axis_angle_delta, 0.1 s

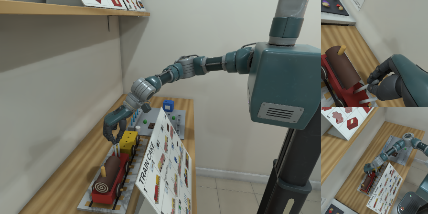R 553 145 176, 7 5 -100, 75 66 8, 0, tips 16 39 125, 24 51 125, 6 54 126, -10 41 62, -21 39 56. Base. Camera 191 674 615, 29 -86 -43, -94 -33 3

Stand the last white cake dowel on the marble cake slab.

position: 0.0 -0.1 -0.3; rotation: 0.07 -0.95 -0.31 0.1; thumb: 0.1 0.4 -0.1; index: 0.0 -0.2 0.0; middle: 0.1 -0.3 -0.1; ring: 0.0 0.0 0.0; little: 0.0 0.0 0.0
base: 0.0 0.0 0.0
